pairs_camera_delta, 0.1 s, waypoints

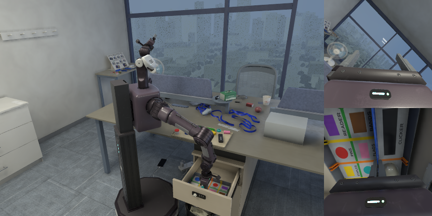R 310 579 1580, 5 92 38, -51 35 -79, 2. L -91 -564 1865, 19 -64 74, 63 -50 -59, 110. Base. Camera 1179, -5 -92 -38

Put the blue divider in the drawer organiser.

R: position x=+0 y=+2 z=+1 rotation rx=+0.0 ry=+0.1 rz=-0.2 grip=+10 | L: position x=+0 y=+0 z=-1 rotation rx=+0.2 ry=+0.2 rz=+0.2 | base forward=+0 left=+0 turn_left=+0.0
